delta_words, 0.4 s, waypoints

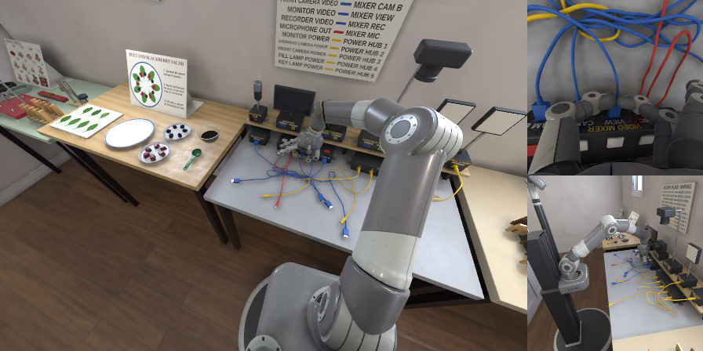R 194 679 647, -15 99 4, -94 -16 31, 0, tips 0 -11 158, 30 118 162, 0 13 159, -30 118 163. Base. Head 16 52. Camera 701, 0 79 62, 100 0 0

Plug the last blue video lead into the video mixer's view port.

R right 1 down 1 away 8 ccw 1 close 1t500504497i500500500m500496498r500503497 B500500500 E500500
